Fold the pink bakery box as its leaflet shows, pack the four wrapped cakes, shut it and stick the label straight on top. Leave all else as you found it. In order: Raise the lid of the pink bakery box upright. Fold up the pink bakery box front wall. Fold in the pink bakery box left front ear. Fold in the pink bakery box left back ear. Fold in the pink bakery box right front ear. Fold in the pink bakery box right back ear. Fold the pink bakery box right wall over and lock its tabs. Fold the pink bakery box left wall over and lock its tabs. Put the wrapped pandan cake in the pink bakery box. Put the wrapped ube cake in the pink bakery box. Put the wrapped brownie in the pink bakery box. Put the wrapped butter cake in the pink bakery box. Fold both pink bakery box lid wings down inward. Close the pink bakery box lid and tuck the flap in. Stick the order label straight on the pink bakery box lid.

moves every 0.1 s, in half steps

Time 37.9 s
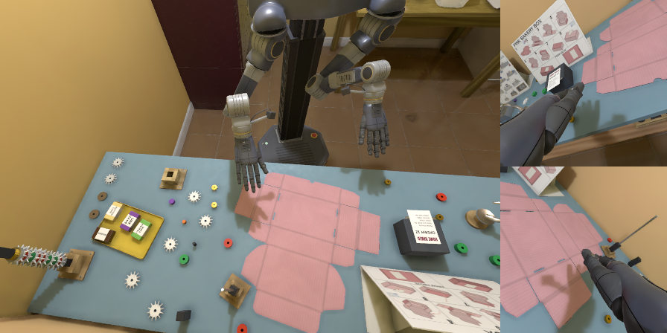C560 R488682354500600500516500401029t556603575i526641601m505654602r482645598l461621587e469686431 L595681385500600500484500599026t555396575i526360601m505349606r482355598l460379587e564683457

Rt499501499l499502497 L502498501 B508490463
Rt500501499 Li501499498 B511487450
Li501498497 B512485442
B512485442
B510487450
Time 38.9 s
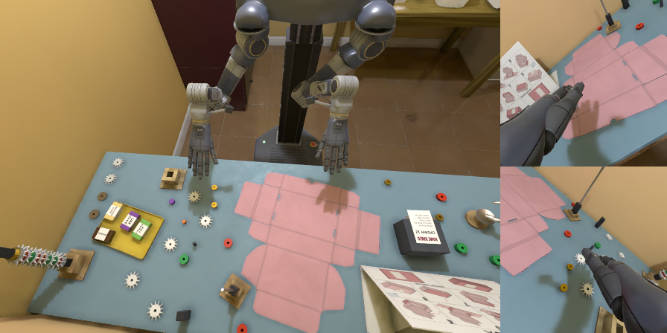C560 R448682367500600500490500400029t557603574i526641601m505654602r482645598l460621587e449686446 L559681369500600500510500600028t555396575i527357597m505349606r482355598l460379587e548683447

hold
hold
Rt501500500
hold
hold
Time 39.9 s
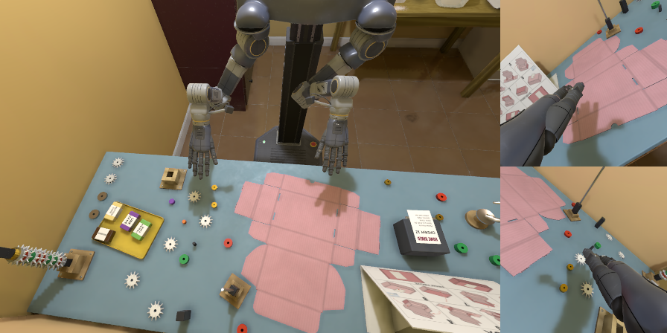C560 R448682367500600500490500400028t555604574i526641601m505654602r482645598l460621587e449686446 L558680367499600498512502599028t555396575i527357597m505349606r482355598l460379587e548683446

L484482477492506504500e501500477
L481476471491508506500e503498471
Rl500502497 L477472466490510508500e505498465
Rt500501500 L475468462488512507500e508498460
L475464459487514506500e511498455
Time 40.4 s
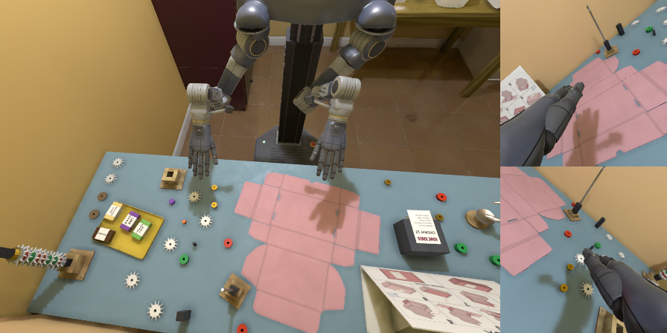C560 R448682367500600500490500400029t556604574i526641600m505654602r482645598l460621587e449686446 L551672357494599490521511597028t555396575i527357597m505349606r482355598l460379587e549682437

L475460454485514504500e515496450
L475458452485514504500e517496446
L476458453486516503500e523494443
L479458452487518501500e528494440
L482458452486518500500e537494438
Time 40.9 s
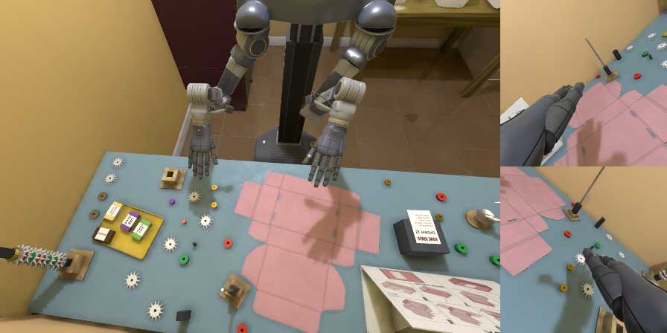C560 R448682367500600500490500400028t556604574i526641600m505654602r482645598l461621587e449686446 L543661343490597478536524590028t555396574i527357597m505349606r482355598l460379587e554680421

L483458453486518500500e544494438
L487458455484520499500e549492437
L490458457485522497500e557488437
L493462459486520496500e563484439
L502472461490520493500e569484443
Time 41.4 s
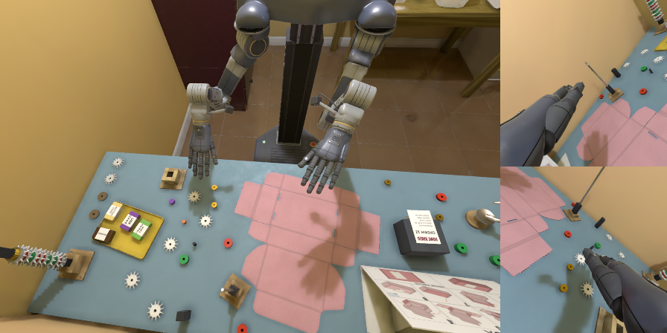C560 R448682367500600500490500400028t556604574i526641600m505654602r482645598l461621587e449686446 L540650330489594468554533578028t555396574i527357597m505349606r482355598l460379587e569677403

L510482463491520492500e577482446
L518488466494518491500e583478452
L521490468497518491500e589474456
L525488473496518492500e593468461
L532490478496518492500e595464470
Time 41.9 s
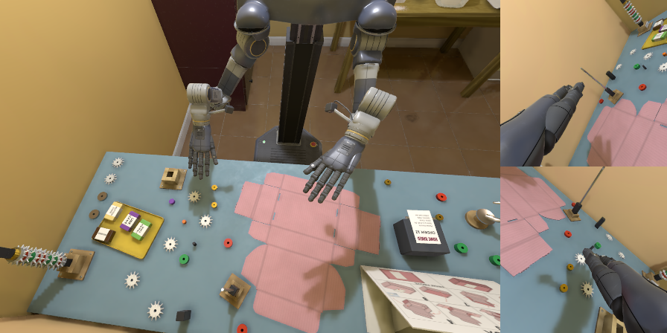C560 R448682367500600500490500400028t556604574i526641600m505654602r482645598l461621587e449686447 L545647320492594466570530565028t555396574i527357597m505349606r482355598l460379587e592670390

L537496481498518492500e598460476
L547506483503514492500e598460486
L558518486509510494500e597460495
L565526488511506495500e593460505
L572530490513502494500e592460513
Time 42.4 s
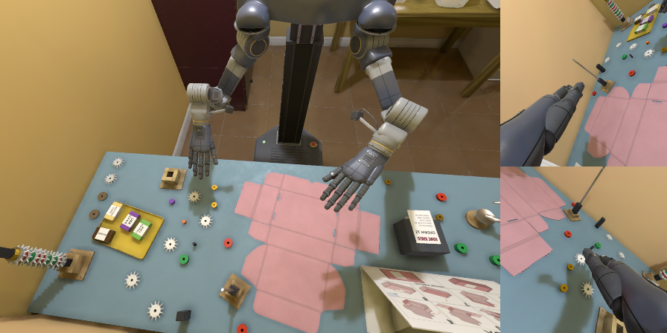C560 R448682367500600500490500400028t556604574i526641600m505654602r482645598l461621587e449686447 L560652316496596472578520559028t555396574i527357597m505349606r482355598l460379587e619659387

L575534495517498497500e583460517
L580536498517494499500e575466524
L579534500516492498500e568468528
L578530502514492500500e559468527
L574528504514492500500e550470526
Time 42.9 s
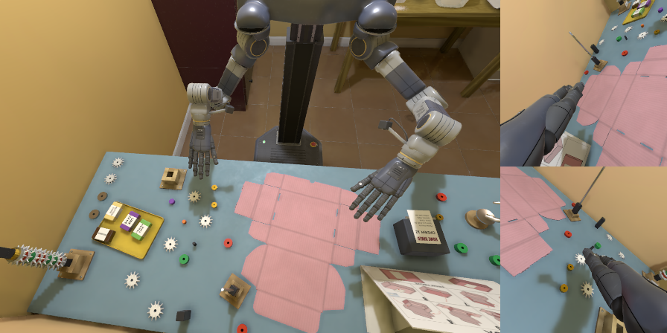C560 R448682367500600500490500400028t556604574i526641600m505654602r482645598l461621587e449686446 L582662316499599487574509566028t555396574i527357597m505349606r482355598l460379587e640649394

L568526507513490502500e544474527
L559522508511490502500e537478524
L550518507509492501500e527484521
L539512507508492503500e519486515
L527508506506494502500e514490512
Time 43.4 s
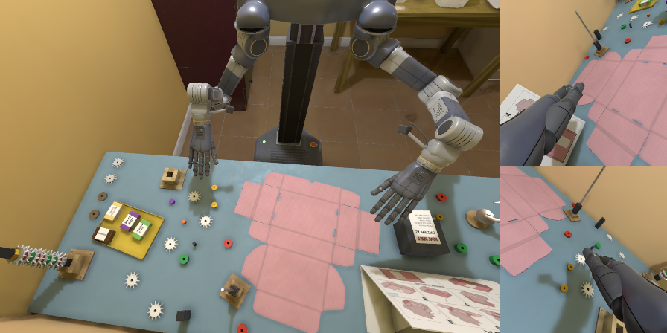C560 R448682367500600500490500400028t556604574i526641600m505654602r482645598l461621587e449686447 L596667318497600497568504573028t555396574i527357597m505349606r482355598l460379587e650644401

L516504506e507494504
Le502498501
L502498501
hold
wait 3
L499498504
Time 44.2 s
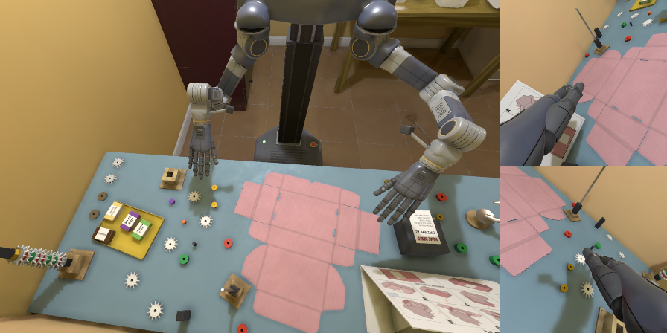C560 R448682367500600500490500400028t556604574i526641600m505654602r482645598l461621587e449686447 L597668318498600497568503573028t555396574i527357597m505349606r482355598l460379587e651643402

hold
hold
hold
R542486487500492500500
R585472470497486501500
R599466463497484501500
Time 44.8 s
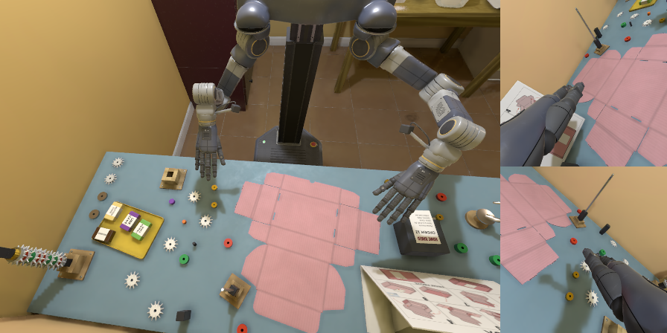C560 R457679364500600500496500400028t556604574i526641600m505654602r482645598l461621587e449684442 L597667318498600497568503573028t555396574i527357597m505349606r482355598l460379587e651643402

R599466463497484501500
R598466465497484501500e499468437
R598466465497482498500e503466435
R598466465497482498500
R592468467497484501500
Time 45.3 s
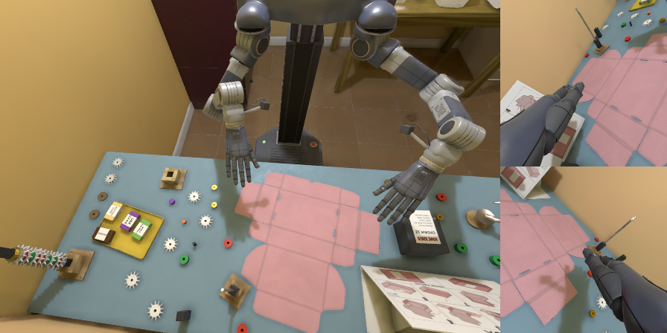C560 R485670353500600497512497401028t556604574i526641600m505654602r482645598l461621587e450676423 L597668318498600497568503573028t555396574i527357597m505349606r482355598l460379587e651643402

R557480480
R518494495498498499500
hold
hold
hold
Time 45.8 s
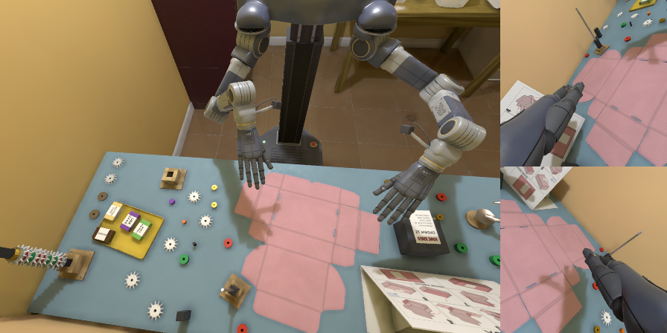C560 R492667350500600497516497401028t556604574i526641600m505654602r483645598l461621587e452673418 L597668318498600497568503573028t555396574i527357597m505349606r482355598l460379587e651643402

hold
hold
R498498503
hold
hold
hold
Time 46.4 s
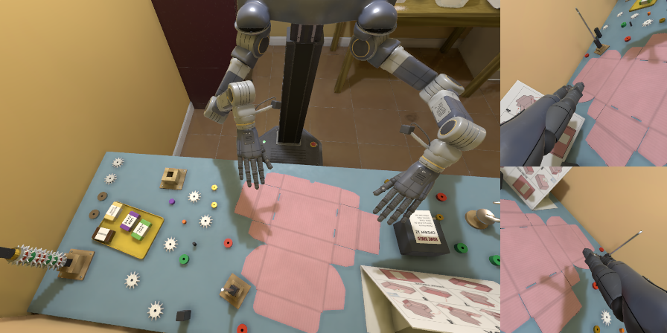C560 R492667350500600497516497401028t556604574i526641600m505654602r483645598l461621587e452673418 L597668318498600497568503573028t555396574i527357597m505349606r482355598l460379587e651643402

R499502502 L501502503
R499512502e497512501 L501512503e498512499
R499528502e498528499 L498526503e499526497
R499540502e500540500 L499538502e498540496
R499548502e502546504 L499548502e497546498
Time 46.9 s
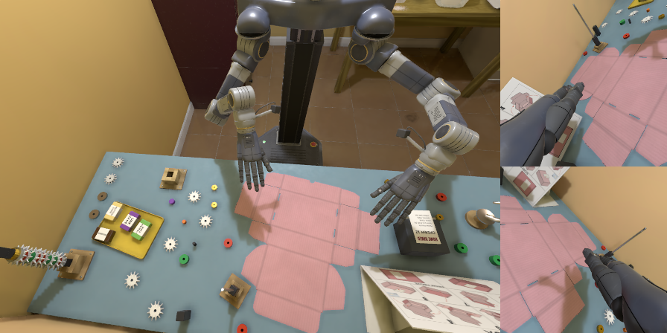C560 R492673350500600497516497401028t556604574i526641600m505654602r483645598l461621587e452679419 L597674318498600497568503573028t555396574i527357597m505349606r482355598l460379587e651648402

R501546503e502546504 L499548502e498546499
R501542503e501544503 L501542503e498544499
R501540503e500540500 L501538503e497540498
R499538502e500538500 L499536502e498538496
R499536502e501538498 L499536502e498538496
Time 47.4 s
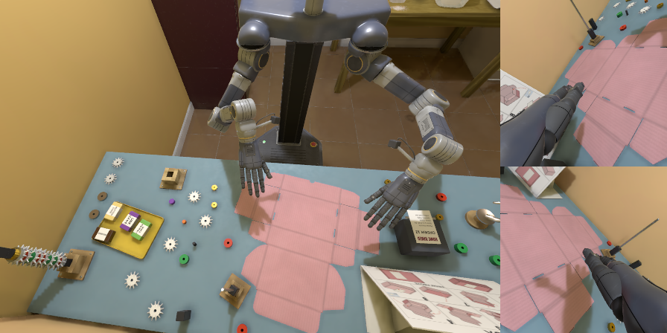C560 R492686350500600497516497401028t556604574i526641600m505654602r483645598l461621587e452691420 L598686318498600497568503573028t555396574i527357597m505349606r482355598l460379587e651661402

R499536502e501538498 L499536502e499538497
R499536502e499538497 L499536502e499538497
R499538502e498540499 L499538502e499540497
R499536502e499538497 L499534502e498540496
R501524503e498528492 L501524503e498530496
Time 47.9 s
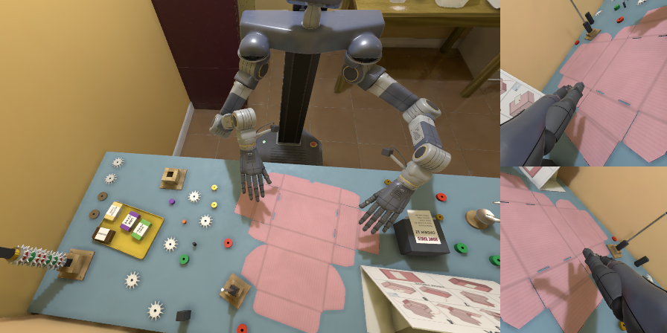C560 R492697350500600497516497401028t556604574i526641600m505654602r483645598l461621587e452702419 L597697318498600497568503573028t555396574i527357597m505349606r482355598l460379587e651671402

R501510503e499514494
hold
L498498503
R499500502
hold
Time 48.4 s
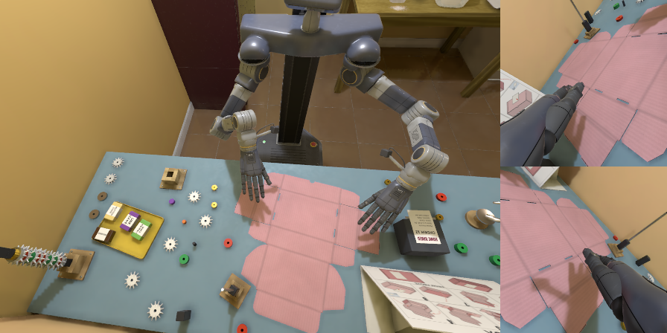C560 R492698350500600496516497401028t556604574i526641600m505654602r483645598l461621587e452703418 L597698318498600497568503573028t555396574i527357597m505349606r482355598l460379587e651673402

R497502498503500499500 L499502497501498498500
R480514477518504502500 L500514468512494489500
R458528451534510503500 L501526438527490477500
R453528444534512503500 L497528433527490477500
R462522456527508503500 L495522446522492481500
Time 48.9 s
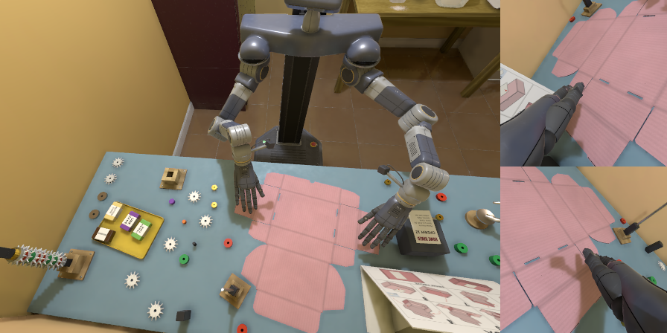C560 R485703342499599517510517402028t556604574i526641600m505654602r483645598l461621587e452696412 L598703308510599513563484576028t555396574i527357597m505349606r482355598l460379587e639665389

R470516466522506503500 L498516456518492483500
R475514469521506502500 L498514463514494486500
R483510482 L499508480507496493500
R495504497502502501500 L501502496
R501498503
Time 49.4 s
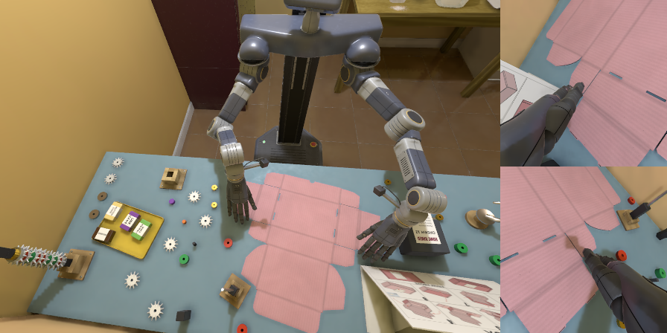C560 R479706336499595531505531405028t556604574i526641600m505654602r483645598l461621587e453690406 L598706300518595525557469576028t555396574i527357597m505349606r482355598l460379587e622659380

hold
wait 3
L501500503
hold
hold
R501504503 L499504504
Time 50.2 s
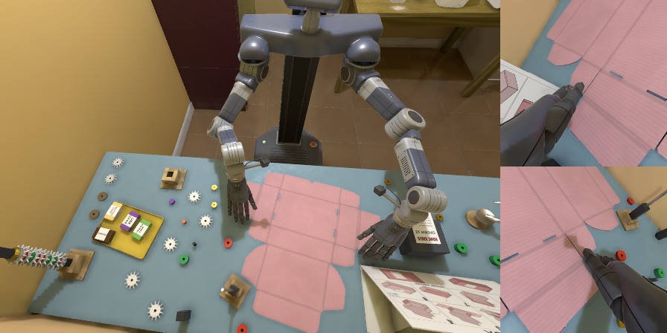C560 R479706336498595531505531405028t556604574i526641600m505654602r483645598l461621587e453690406 L598706300518595525557469576028t555396574i527357597m505349606r482355598l460379587e623659380

R500526507 L499526509
R501548510 L501548513
R502548511 L502548511
R503532509 L502532508
R501518506m500499501 L502524508
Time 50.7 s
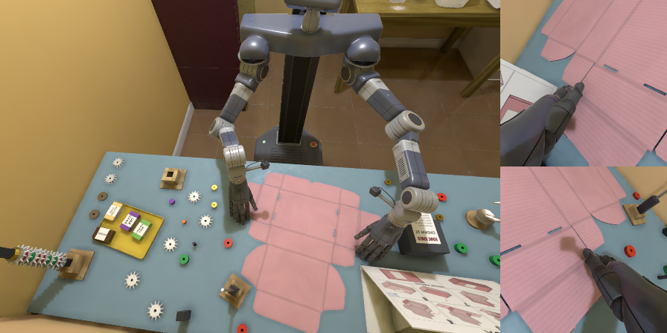C560 R480714338498596529505529405029t556604574i526641600m504656599r483645598l461621587e454696410 L598714302517596523557472577029t555396574i527357597m504347603r482355598l460379587e626665382

R500514500
Lm500504503
Ri501503496m501495505 Lm500500499
R501508503m501495506 L499512504m500500498e487488491
R502498508 L503502514m500500497
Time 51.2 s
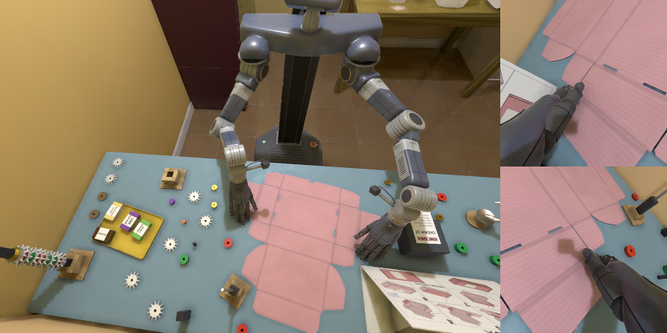C560 R480715338498596528505528404030t556604574i526641600m504656598r483645598l461621587e454697411 L598715302516596521558474577029t555396574i527357597m504346602r482355598l460379587e628666383

R504490515m502496505e493488496 L505492525
R504490522m502495506 L506492538m501503501
R502492533506498499500m502494507 L505492549505498496500m501502501
R499496540503496499500m501495506 L503494560504496498500
R494498544503496499500 L500498565503496499500m500501501l500498497
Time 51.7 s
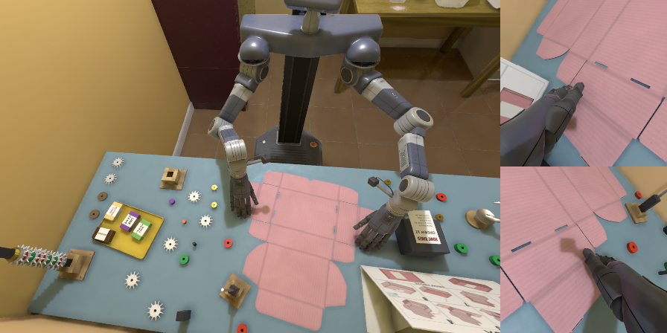C560 R480713344498595530506530405028t556604574i527641600m505652603r483645598l461621587e452698413 L599713312518595525556470577029t555396574i527357597m504347600r482355598l460379587e638667389

R490500547503494499500m500497504 L497500570503494499500m500500502
R487500552503492499500m499497503 L496498574501494498500e545510540
R487502556502492501500 L495498579500494500500e544508542
R487502556502492501500e478510536 L493500582502492501500m500501501e539512543
R487500556503490499500m499498502e468500537 L493500582503492499500m500502503
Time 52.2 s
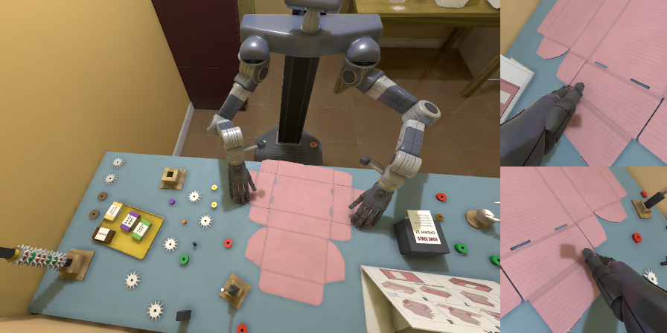C560 R477713358496595529513530405028t556604574i527641600m505652604r483645598l461621587e448703422 L598713333516595525551470581029t555396574i527357597m504346601r482355598l460379587e651671401

R486500553503490499500e467498538 L493500579503492499500
R485502550503492499500m499499501e469496539 L493500575502492501500m501502503
R488500547503494499500m500499501e470492538 L494500570502494501500m501503503
R491500542503494499500e471490533 L495500564503494499500
R491500535502494501500e473488530 L495500557503494499500
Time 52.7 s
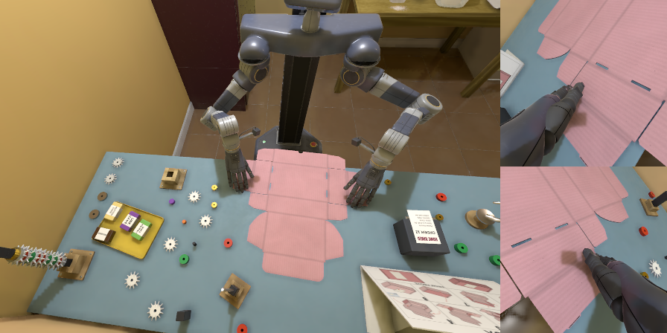C560 R474713372494595530520530407028t556604574i527641600m504653603r483645598l461621587e439702434 L597713353514595527545470584029t555396574i527357597m504347602r482355598l460379587e658674412

R492500530502496501500m500499501e478490526 L497500548503496499500m501502502
R494500527503496499500e483492522 L495500543501496498500m501502503
R497500519e487490516 L496500538
R498498511500498500500e487488508 L499500531503498499500
R498492499m501498502e487482498 L498496513
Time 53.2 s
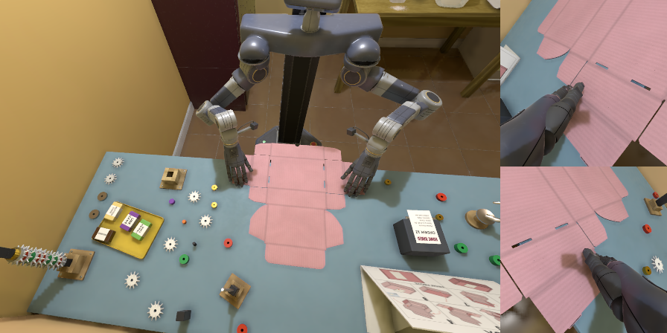C560 R472713377493595529523530408028t556604574i527641600m504653602r483645598l461621587e434700440 L596713364513595527542470586029t555396574i527357597m504346602r482355598l460379587e661675417

R496484488500498500500e484472487 L498488499502500501500m501502502
R492470487498494499500m501501500e477460492 L505472489497506501500
R487462494494490498500m500502499e474458502 L512458489493510503500m500499499
R490472501e482474505 L509468494496508502500
Rm500501498 L503488499m499499498
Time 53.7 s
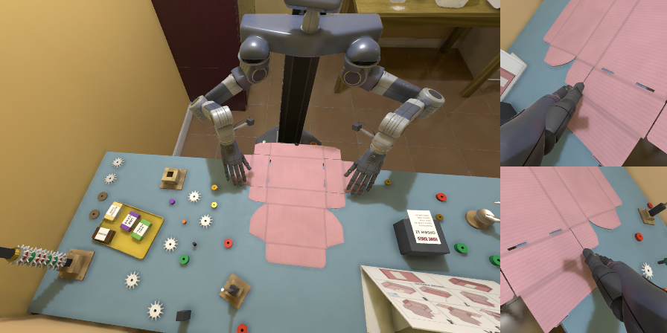C560 R470706375492596526528528408028t556604574i527641600m505654602r483645598l460621587e429691439 L597707362513596524546472584029t555396574i527357597m505347603r482355598l460379587e662672417

Rm500502498
hold
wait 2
Rm500499501
R502500501
hold
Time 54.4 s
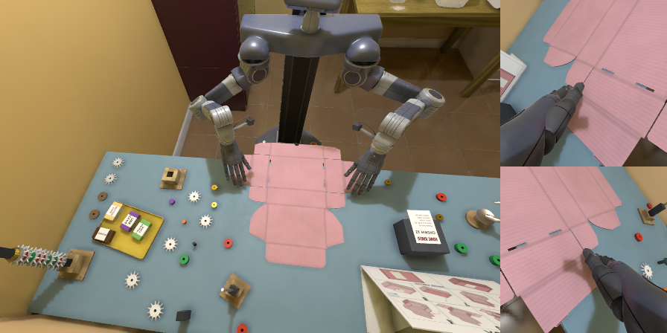C560 R470706375492596527528528408029t556604574i527641600m505654601r483645598l460622587e429691439 L597706362513596525546472584029t555396574i527357597m504347602r482355598l460379587e662672417

Rm500499501
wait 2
R486498488492490497500 L501498520491524506500
R472500474484482494500 L500498536482546512500
R468502469483480493500 L494502544483552515500
R470504466484480494500 L485506543484550516500
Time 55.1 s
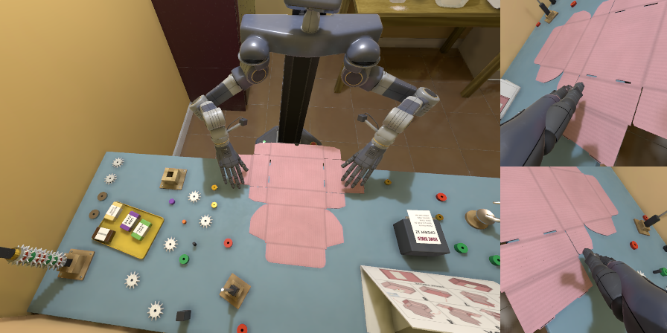C560 R465707370493598517539519410028t556604574i527641600m505653602r483645598l460622587e429693442 L596707368511599512570484570029t555396574i527357597m504347602r482355598l460379587e664680427

R472506462486480493500 L476510544486548517500e497546548
R475506462484478492500 L469514547489546517500e493546543
R478508461484478492500 L457520553491544518500e486548536
R481510461487478491500 L444524561492544519500
R483510457487478491500 L435528565495542518500
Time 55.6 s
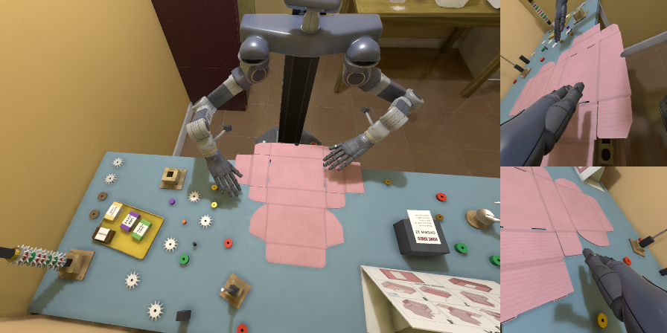C560 R459709358499600503558503418028t556604574i527641600m505653602r483645598l460622587e431695441 L585711381496600499594504534029t555396574i527357597m504347602r482355598l460379587e661693438

R484512456487478491500 L429532566495538518500
R487512455488478489500 L427538562497530519500e468550527
R491512453491478489500 L431544553498520518500e466546533
R495514451493476486500 L443552539499512516500e464544539
R497518450496476485500 L456556526498508513500e469536539
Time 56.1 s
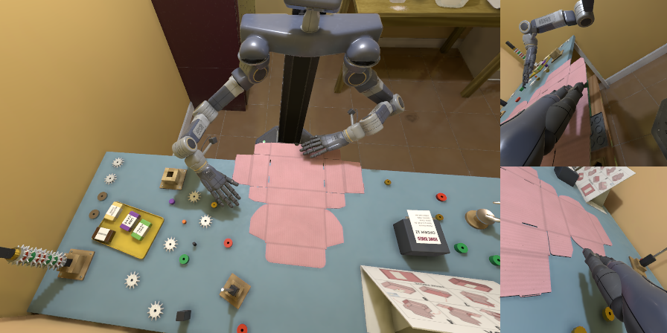C560 R456713344511599494574488434028t556604574i527641600m505653602r483645598l460622587e434694432 L565723396479598498597521509029t555396574i527357597m504347602r482355598l461379587e651707447

R500520450498476484500 L477548516
R503518449498478484500 L494534506
R506520451497482486500 L502522501m500500501r500499499
R515524457496484485500 L502514501m500501501l500499498
R539530463494486487500 Lm500500501r500500499l499499498
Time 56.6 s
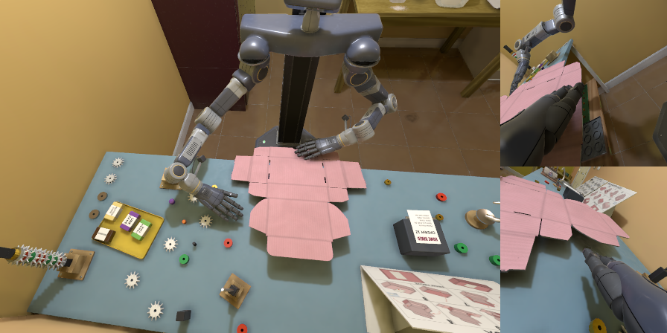C560 R458719330527596496583475450028t556604574i527641600m505653602r483645598l460622587e441687415 L562731398475597498597525507029t555396574i527357597m504346601r482353596l461378586e649710453

R563536470492490490500 Lr500501501
R582536475492492490500e534522485 Ll499499498
R591530479492494490500e532526488
R595524480491494492500e535526487 Lr500501501l499499497
R597518481492492494500e538520482 Lr500500499l499499497
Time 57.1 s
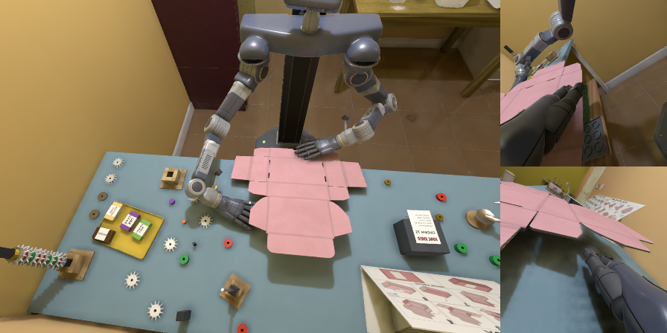C560 R481728322537593492584463459028t556604574i527641600m505653602r483645598l460622587e451692409 L562732398475597498597525507029t555396574i527357597m504346602r482355598l460378587e648710453

R599512485493492496500e538516482 Lr500501500l499499496
R593508487493492496500e536514486 Lr500499498
R558504493 Ll499499496
R518500498 Lr499499497l500500501
L502500501r499499497l500499500
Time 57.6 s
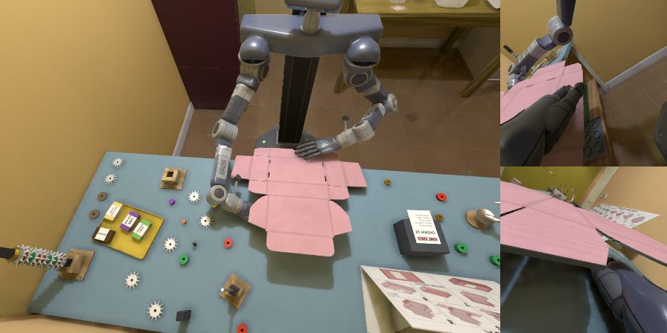C560 R500730319540591490585460465028t556604574i527641600m505653602r483645598l460622587e458695406 L562732398475597498597525507029t555396574i527357597m504346602r483356598l459377583e649710453

Lr498498496l501500502
Lr498498495l501501501
Lr498497494
Lr498497494
Lr497496493l500501501
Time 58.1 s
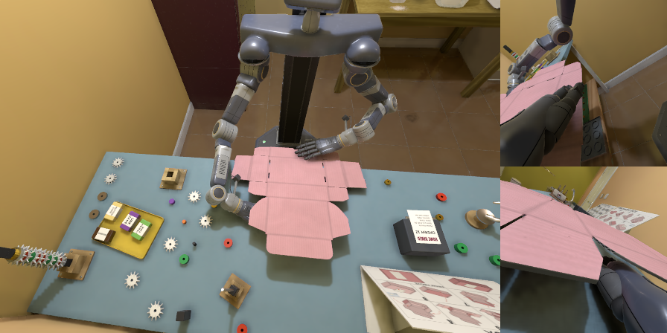C560 R500730319540591490585459465028t556604574i527641600m505653602r483645598l460622587e458695406 L562732398476597498597524507029t555396574i527357597m504346602r483353596l460377584e649710453

Lr497497493l499500500
Lm500501501r497496492
Lm500501501r499498495
Lm500501500r501502503
L499490502r502506509
